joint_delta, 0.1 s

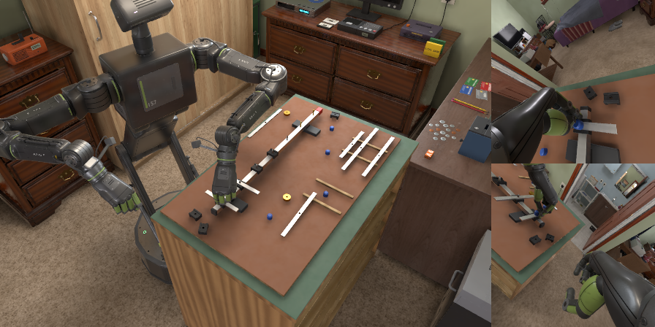R joints 89 88 -86 126 82 -57 16, 404 -312 1010, -1 1 -100, 90 43 0, 15, tips 18 26 107, 17 68 107, 6 43 74, -10 40 66, -21 39 60. L joints 89 22 -99 95 65 -49 39, 508 -42 939, 0 0 -100, -71 71 0, 0, tips 16 -56 118, 25 -50 125, 5 -41 120, -10 -41 61, -21 -40 56. Torso joints 435. Base. Camera 1237 -465 1926, -58 42 -70, 61 79 -3

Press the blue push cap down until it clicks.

R501502501503500499501501t500500501i500500500m500500500r500500499l501500500 L524507510519523480500500t500505502i498505499m500496503r500500500l501500499
